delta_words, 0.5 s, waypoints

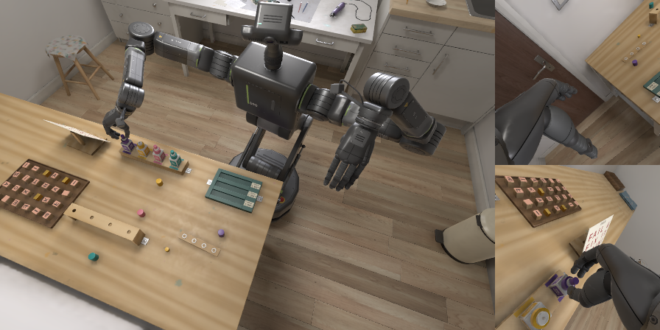R -485 779 643, 0 100 0, -100 0 1, 22, tips 14 29 124, 24 65 125, 6 66 125, -10 41 63, -22 40 56. L 258 566 368, 0 100 0, 50 0 86, 96, tips 15 12 123, 21 -106 124, 4 -106 125, -13 -107 122, -28 -104 102. Base. Camera 901, 2 84 55, 100 -2 0

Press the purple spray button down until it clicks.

R left 21 up 14 away 3 tipright 1 open 1t500500500i500500500m500500500r500500503l501500503 L right 0
